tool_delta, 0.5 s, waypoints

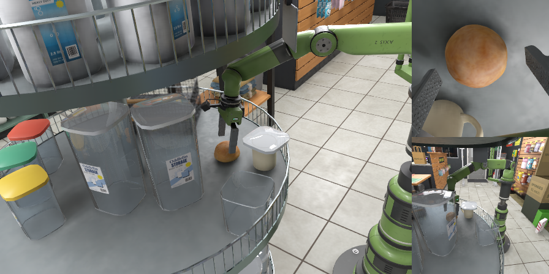R 4 654 979, -16 99 -4, -27 0 96, 104. Camera 716, -6 54 84, 99 10 0

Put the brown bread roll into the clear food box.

R497498508501500499500
